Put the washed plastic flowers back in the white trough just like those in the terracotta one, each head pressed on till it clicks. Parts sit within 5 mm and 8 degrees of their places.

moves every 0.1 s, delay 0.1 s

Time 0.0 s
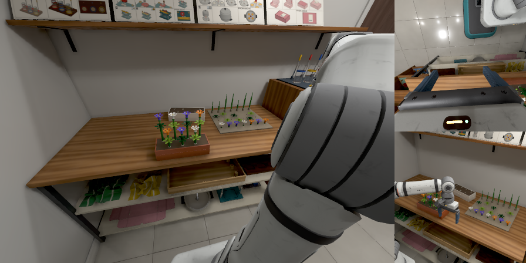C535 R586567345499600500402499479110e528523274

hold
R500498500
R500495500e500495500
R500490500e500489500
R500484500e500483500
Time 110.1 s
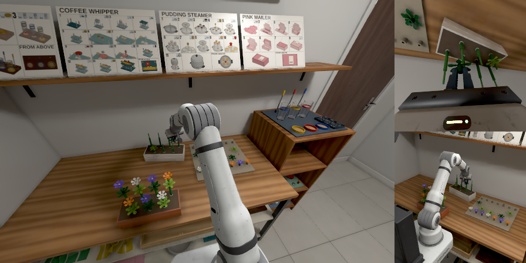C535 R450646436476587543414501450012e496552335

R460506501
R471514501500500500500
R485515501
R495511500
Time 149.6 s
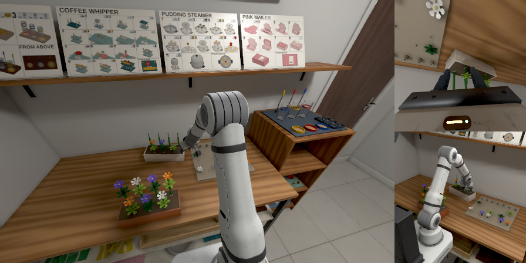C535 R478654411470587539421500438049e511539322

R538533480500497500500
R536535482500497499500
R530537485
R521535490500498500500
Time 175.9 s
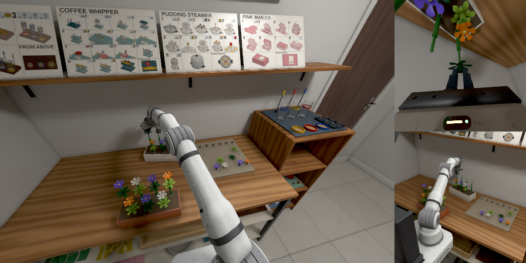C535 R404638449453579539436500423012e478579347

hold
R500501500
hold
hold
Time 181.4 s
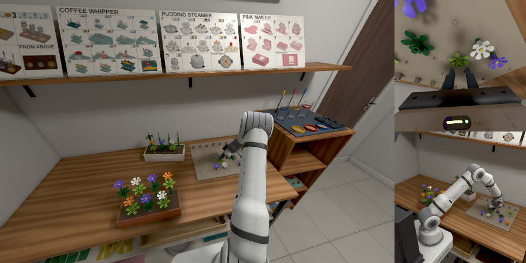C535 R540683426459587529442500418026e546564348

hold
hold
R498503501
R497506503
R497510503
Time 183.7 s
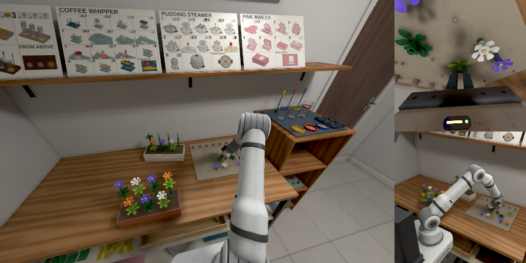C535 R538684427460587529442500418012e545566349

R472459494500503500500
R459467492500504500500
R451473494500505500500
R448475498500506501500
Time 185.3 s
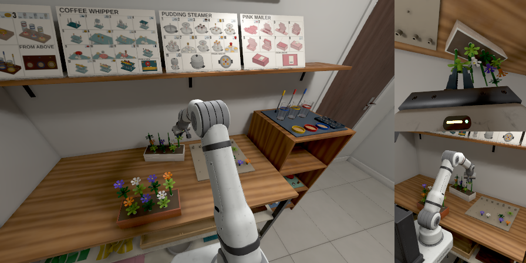C535 R460641438473587540418501443012e504549334

R450479517501507501500
R449481517501506500500
R449485517500505500500
R450490516500504500500
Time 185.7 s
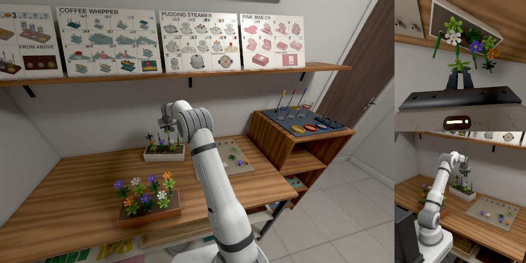C535 R439632445477587543413501451012e493557338

R458501514501503501500
R468510510501502501500
R482512506
R493510502
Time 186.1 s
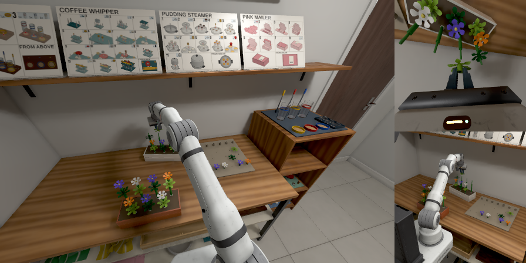C535 R423634450478587544411501454012e482571343

R499506500
R500504499
R500502500
hold
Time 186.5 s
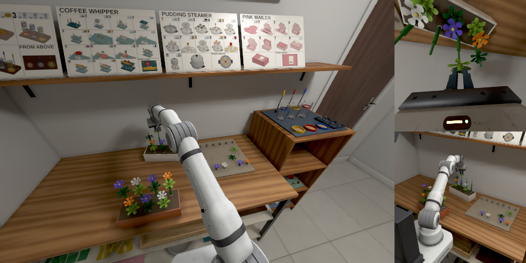C535 R422636451478587544411501454012e481573344

R501500500
hold
R500500500
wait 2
R501501500500502500500
R502503500499504500500
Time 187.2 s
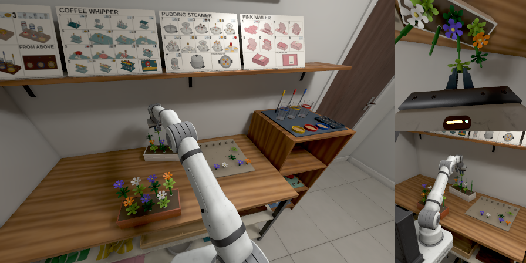C535 R422637451478587544411501455012e481573345

R501505500499504500500
R500506500
R500505500500501500500
R501504500
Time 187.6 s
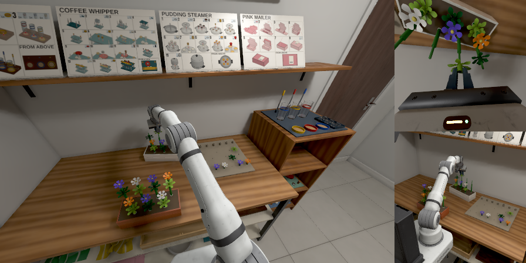C535 R423639451480587544409500458012e480574345

hold
hold
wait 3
R500503499
R500508499
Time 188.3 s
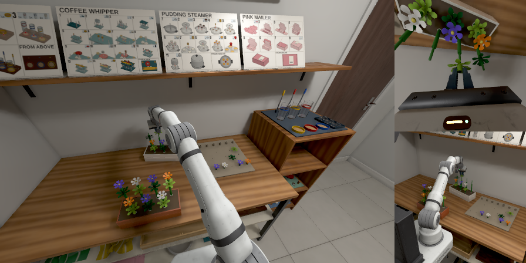C535 R423640451480587544409500459012e480575345

R500513500
R500516500
R500517500
R500516500
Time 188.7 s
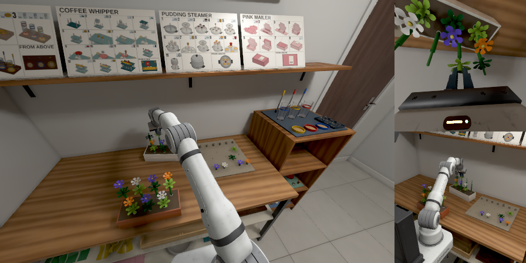C535 R423645451480587544409500459012e480576345

R500513500
R500508500500500500514
R500503499
hold
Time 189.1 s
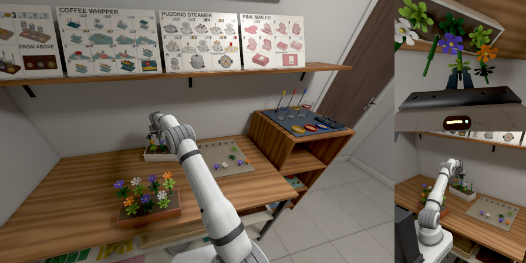C535 R423650451480587544409501459012e479577346

hold
hold
hold
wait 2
R502494496
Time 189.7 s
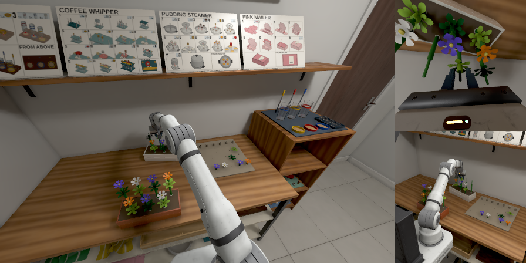C535 R423650451480587544409501459026e479577346

R505486490
R512475480
R519470472
R529472466
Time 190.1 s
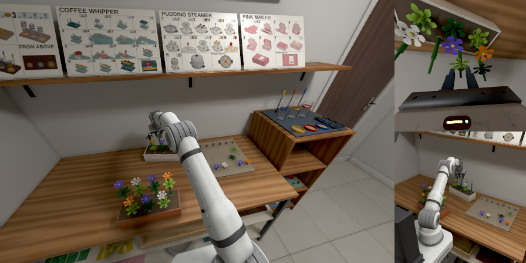C535 R425645447480587545409501459026e482570342

R536480463
R542492464
R547502467
R550509473
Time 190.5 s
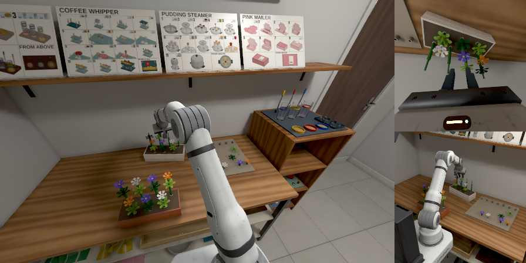C535 R439637432480587545409500459026e491550330

R551511477500501500500
R553513481
R554514485
R555515490
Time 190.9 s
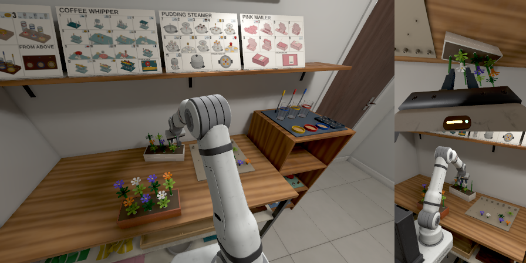C535 R460641422480587546409500460026e502541322

R555515494
R556515496
R556515498
R556516501
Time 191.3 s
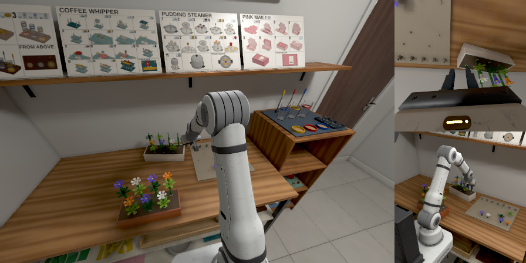C535 R483647419480587545409500460026e512538321

R556516503
R556516505500501499500
R555516506
R555517507
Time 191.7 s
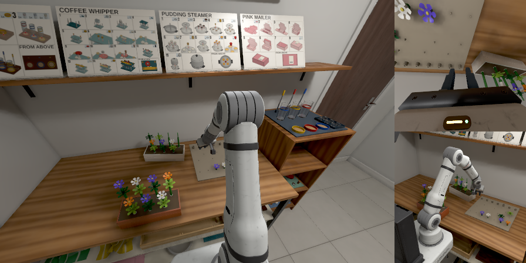C535 R507653420480587545408500460026e521539324

R555516509
R555516510
R554516511500501500500
R553519512
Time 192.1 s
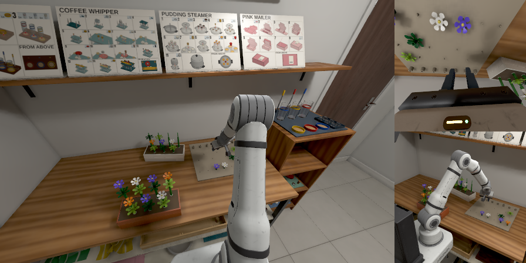C535 R530660423481587545408500460026e532544331

R553520512
R551523513
R547526513
R538530513
